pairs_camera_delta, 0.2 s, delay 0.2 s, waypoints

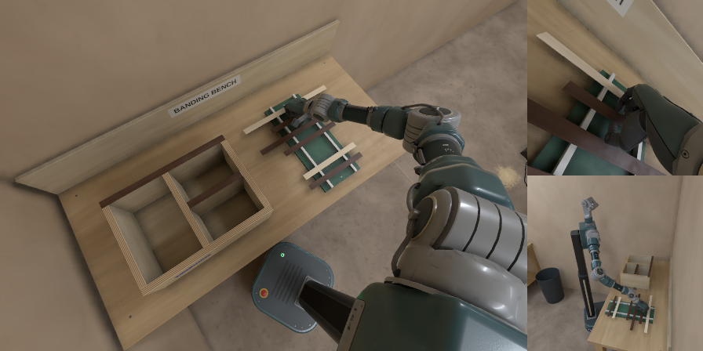R 121 -231 981, -3 33 94, -58 -78 25, 12, tips 17 27 106, 18 66 108, 6 43 74, -10 41 66, -21 39 60. Base. Camera 1645, 4 -32 -95

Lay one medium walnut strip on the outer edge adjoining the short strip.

position x=+0 y=+0 z=+0 rotation rx=+0.1 ry=+0.0 rz=+0.0 grip=-4 thumb thumb_x=+0 thumb_y=+3 thumb_z=-1 index index_x=+1 index_y=-5 index_z=-1 middle middle_x=+0 middle_y=+0 middle_z=-1 ring ring_x=+0 ring_y=+0 ring_z=-1 little little_x=+1 little_y=+0 little_z=-1 | base forward=+0 left=+0 turn_left=+0.0
